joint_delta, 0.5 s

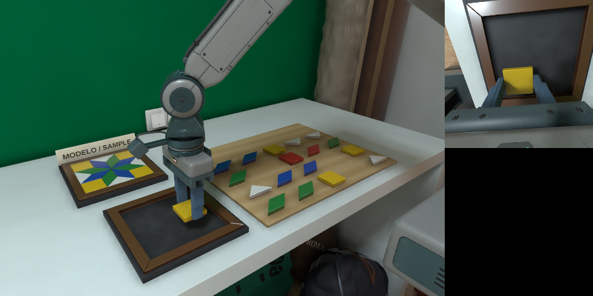R joints -29 50 20 93 -24 41 -30, 470 379 58, 0 0 -100, 100 0 0, 49. Torso joints 480. Base. Camera 13 617 418, 75 -52 -42, -57 -82 0

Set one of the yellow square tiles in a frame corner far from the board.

R418549499403507545550497 B500500500
